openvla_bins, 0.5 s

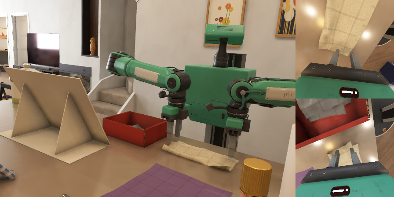R 101 142 952, -6 97 23, 72 -12 69, 36. L 288 177 840, -6 98 20, 43 -15 89, 36. Base. Camera 1286, 6 -98 -20

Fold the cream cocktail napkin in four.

129 126 101 135 196 142 83 131 123 131 132 56 115 84 128 128 128
